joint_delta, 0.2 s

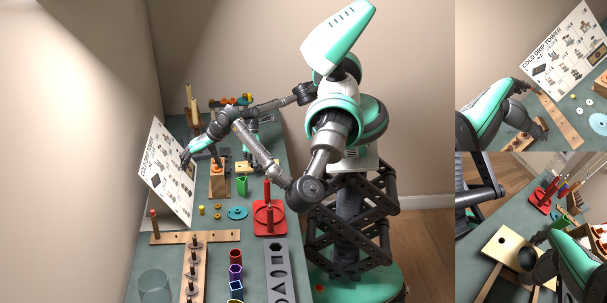R joints 40 40 -52 112 77 -74 -49, 366 -40 30, 0 -1 -100, -20 98 0, 69, tips 15 5 125, 23 89 126, 6 89 125, -9 40 59, -21 39 53. L joints 35 68 4 117 68 -94 24, 471 371 308, 0 0 -100, -100 0 0, 96, tips 15 12 123, 21 -106 124, 4 -106 125, -12 -107 122, -28 -104 102. Torso joints 231. Base. Camera 44 1656 1226, 21 -81 -54, -98 -21 -8

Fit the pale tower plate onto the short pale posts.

R515511520530509485547485t501522499i499489500m500489499r500501499l500500499 B500500500
